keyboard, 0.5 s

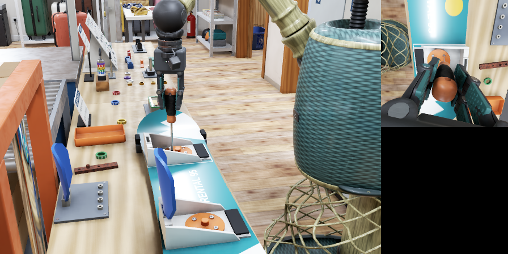R -53 377 1066, 0 100 0, -100 0 9, 31. Base. Camera 600, 0 39 92, 100 0 0

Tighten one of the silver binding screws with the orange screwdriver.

> r9 q42 x9
